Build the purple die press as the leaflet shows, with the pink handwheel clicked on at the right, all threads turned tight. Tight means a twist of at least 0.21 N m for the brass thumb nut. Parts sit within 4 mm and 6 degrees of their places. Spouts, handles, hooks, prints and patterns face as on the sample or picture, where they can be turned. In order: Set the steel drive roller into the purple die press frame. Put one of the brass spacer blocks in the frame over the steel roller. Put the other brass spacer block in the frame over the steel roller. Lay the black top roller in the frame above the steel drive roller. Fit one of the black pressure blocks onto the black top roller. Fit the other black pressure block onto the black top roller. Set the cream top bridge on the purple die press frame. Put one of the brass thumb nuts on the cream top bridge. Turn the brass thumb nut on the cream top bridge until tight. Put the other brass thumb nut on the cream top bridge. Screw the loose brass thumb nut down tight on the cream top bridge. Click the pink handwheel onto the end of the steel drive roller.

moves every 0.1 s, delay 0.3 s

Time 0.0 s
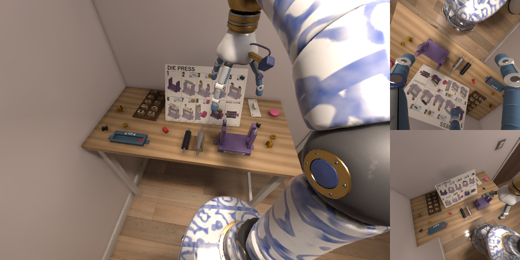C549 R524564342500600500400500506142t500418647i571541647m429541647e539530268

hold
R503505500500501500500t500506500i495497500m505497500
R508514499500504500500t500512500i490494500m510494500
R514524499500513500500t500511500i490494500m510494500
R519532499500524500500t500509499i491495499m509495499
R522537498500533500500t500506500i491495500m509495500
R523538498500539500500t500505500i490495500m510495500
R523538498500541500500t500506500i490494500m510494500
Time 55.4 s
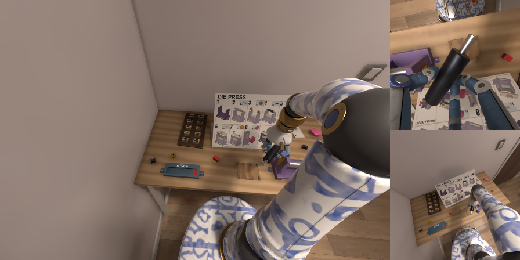C549 R582638343498600500433499574016t500462646i505503646m495503645e552533280

R553508503500531499500
R543517503500527499500
R526520502500517499500
R511518501500508499500
R503510500500503499500
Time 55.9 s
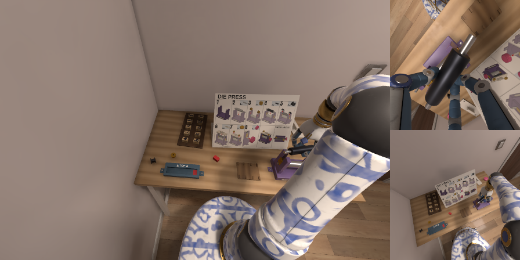C549 R612637345498600500488500599016t500462646i505503646m495503645e564539289

R500502499
hold
hold
R499498500499500500500
hold
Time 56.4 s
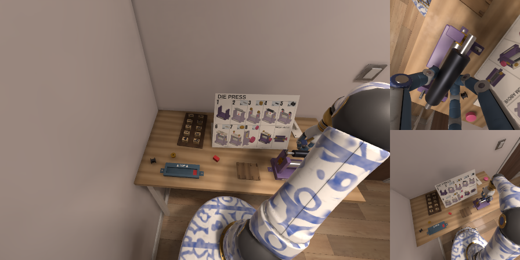C549 R620645345499600501505499600016t500462646i505503646m495503645e570543294

R499500500
R499504500499501500500
R499510499
R499513499499500500500
R499514499
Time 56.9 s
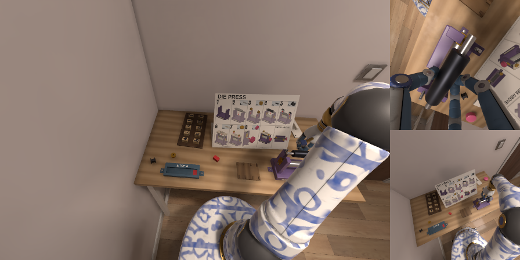C549 R620645345499600500505500600016t500462646i505503646m495503645e570543294

R499514500
R500512500
R500508499
R500504499
hold
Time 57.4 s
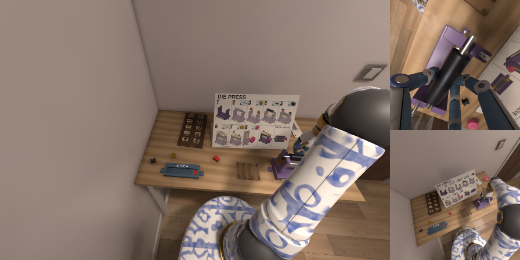C549 R619652345499600499506501600016t500462646i505503646m495503645e572546297

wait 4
R499498499
hold
hold
hold
R500500500t500517495i480488485m519489486
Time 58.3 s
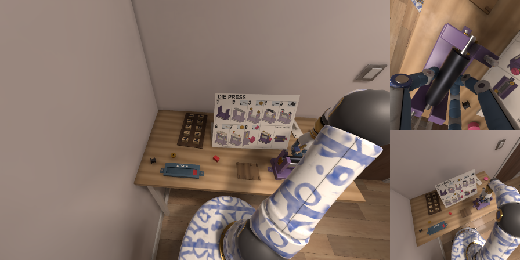C549 R619656345499600499506501600016t500462646i505503646m495503645e572547298

Rt500499500i499500500m501500500
Ri501500500m499500500
Rt500499500i501500499m499500499
Rt500499500i501500499m499500499
Rt500498500i502501499m499500499
Rt500492500i511506500m490506500
Rt500487500i524513499m477513500
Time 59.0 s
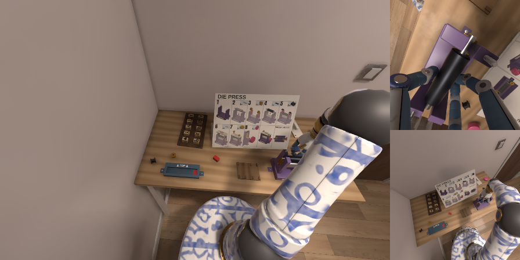C549 R619656345499600499506501600022t500460646i507504647m493504646e573547298

Rt500487500i527515499m472516500
Rt500493500i520511500m480511500
Rt500499500i510506500m490505500
Rt500502501i503502501
Rt500504501
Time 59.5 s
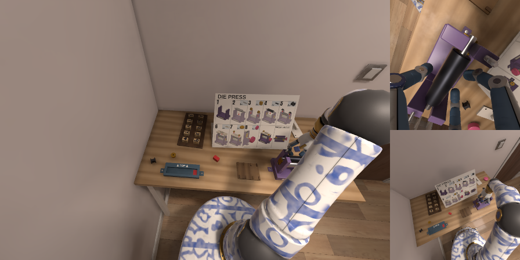C549 R619656345499600499506501600060t500447646i526515646m474515646e573547298

Rt500504500
Rt500504499
Rt500504500
Rt500504500
Rt500505500
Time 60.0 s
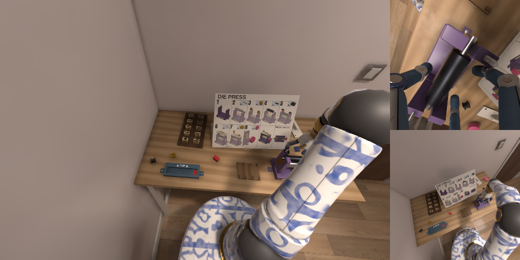C549 R619656345499600499506501600073t500449647i536521647m464520646e573547298

Rt500505500
Rt500505500
Rt500503500
hold
hold
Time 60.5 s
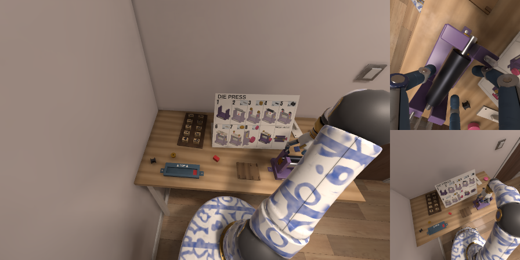C549 R619656345499600499506501600069t500456647i536521647m464520646e573547298

hold
R500489500
R500478500t500503500i498498500m502499501
R503471502501502500500t500509500i493496500m507496501
R508471507501505499500t500512500i490494500m510494500
R518482517503515498500t500504499i495497499m505497499
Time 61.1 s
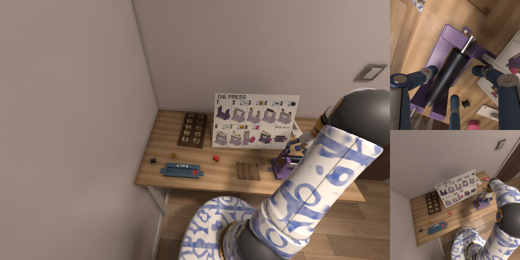C549 R619653345499600499506501600067t500459647i536521647m464520646e572546298

R528496526506526497500t500514495i482490493m518490493
R533507530510535497500t500503500i497498500m503499500
R533512530512539498500t500508498i490494497m510494497
R533516530513540499500t500496502i505503503m495503503
R533519530514540500500
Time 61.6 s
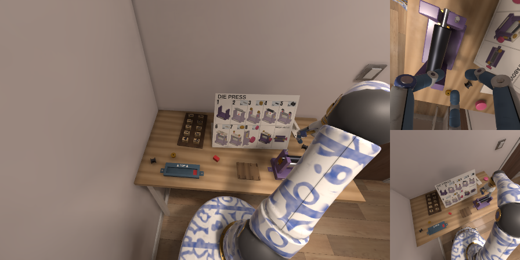C549 R627644352502600504527496596041t500471645i524514645m475514645e572547298

R532521529515540501500t500496502
R531522528516540502500
R529524526516538503500
R526526523515534504500
R519524516512525503500
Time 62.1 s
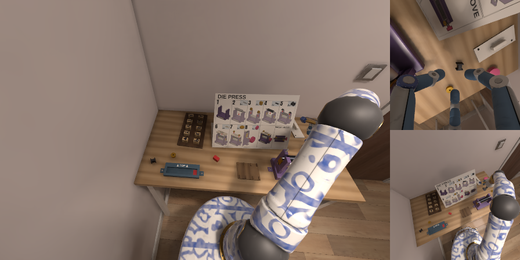C549 R646654370513596523587478543040t500471646i524514646m476514646e579558308

R511520508508515502500
R504511503504507501500
hold
hold
hold
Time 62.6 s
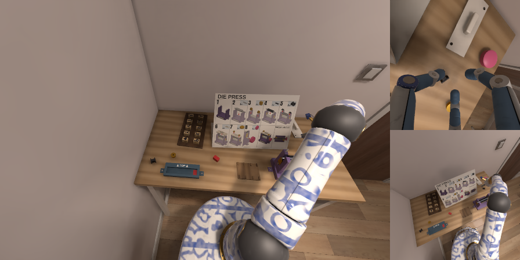C549 R656665379520592534598480495041t500471647i525514646m475514647e585569315

R501508497500501499500
R501517495500503499500
R501525495501503500500
R501528496501502500500
R500524498500501500500
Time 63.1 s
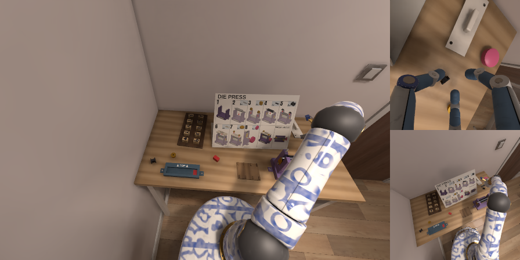C549 R656668379522591534598479493041t500471647i525514646m475514647e586570315

R500516500
R500508500
hold
hold
hold
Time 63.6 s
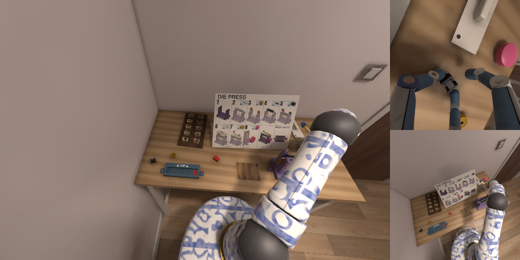C549 R657679377523591534597479491041t500471647i525514646m475514647e589575316

R499499500500499500500
R499499500500498500500t500503500i498499500m502499500
Rt500505500i496498500m504498500
Rt500505500m504498500
Rt500505500i496498500m504498500
Rt500505500i496498500m504497500
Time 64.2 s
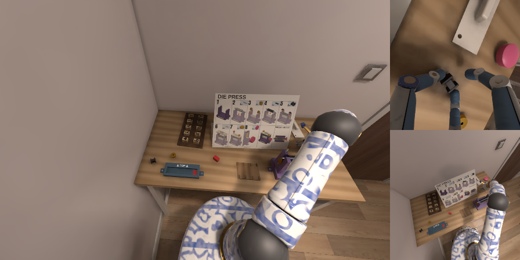C549 R657679377522591535598479492039t500473647i524514647m476514647e589575316

Ri496497500m504497500
Rt500502499i498498499m503498499
Rt500503498i496498498m505497497
hold
Rt500506498i496498498m505495497
